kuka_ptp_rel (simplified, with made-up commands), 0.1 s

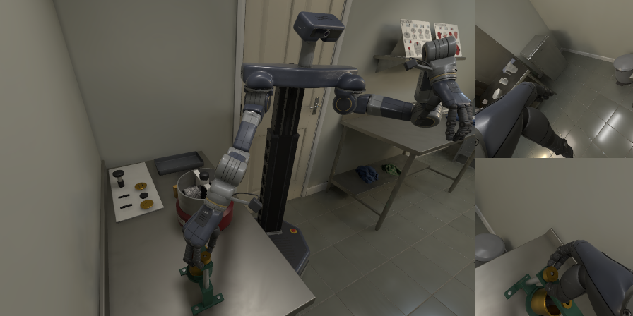R joints 26 58 -16 55 -6 -80 32, 659 -446 218, 1 0 -100, 69 -72 1, 28, tips 10 25 124, 25 68 125, 7 69 126, -11 43 56, -22 42 51. L joints 47 95 -39 94 70 -113 35, 487 253 499, 0 0 -100, -100 0 0, 96, tips 15 12 123, 21 -106 124, 4 -106 125, -13 -107 122, -28 -104 102. Torso joints 648. Base. Camera 1047 -427 734, -86 12 -49, 12 99 4

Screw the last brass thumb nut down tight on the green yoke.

R: GRIP(33.8)
R: SET_thumb({thumb_x 1.5, thumb_y 0.7, thumb_z 0.0})
R: SET_ring({ring_x 0.0, ring_y -0.7, ring_z 2.2})
R: SET_little({little_x -0.1, little_y -0.1, little_z 1.1})
